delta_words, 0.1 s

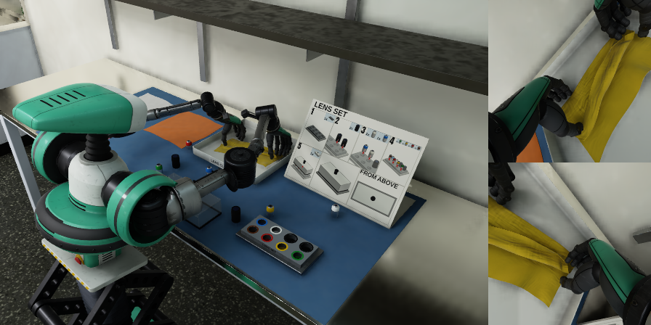R 117 881 1383, -1 98 -18, 54 16 83, 30, tips 15 24 125, 21 69 126, 4 70 125, -13 70 122, -28 72 109. L -46 886 1498, -1 100 -1, -82 -1 -57, 62, tips 16 -6 124, 21 -83 125, 4 -83 125, -13 -84 122, -28 -86 109. Base. Camera 906, 0 55 83, 100 0 0

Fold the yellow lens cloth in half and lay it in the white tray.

R right 1 down 3 tipaway 0 open 2t500500500i500502501m500500500r500500500l500500500 L left 3 down 2 near 1 open 11t498507500i500496500m500496500r500496500l500496500
